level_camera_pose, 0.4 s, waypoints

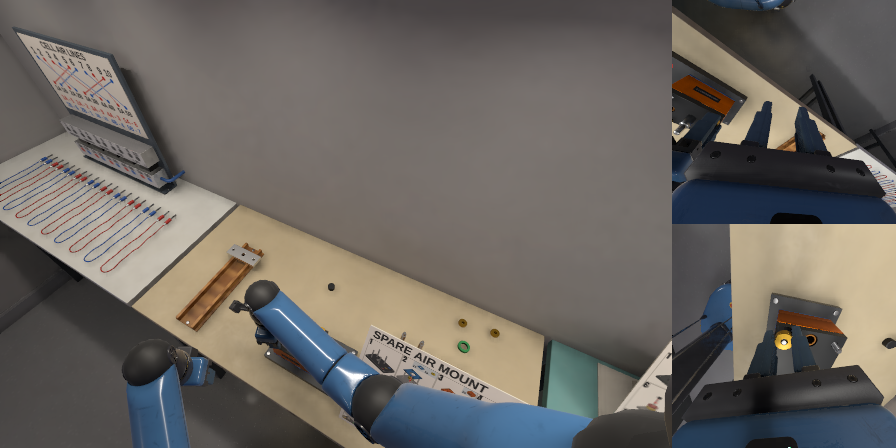R -160 831 336, -1 100 0, 12 0 99, 24. L -308 764 220, 1 98 18, -100 1 0, 34. Base. Camera 1765, 0 74 67, 100 0 0
R460708334499600500512500599024 L423691305501598518400501500034 B500500500

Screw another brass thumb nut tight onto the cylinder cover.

R461708334500600500548500588034 L423691305501598518400501501034
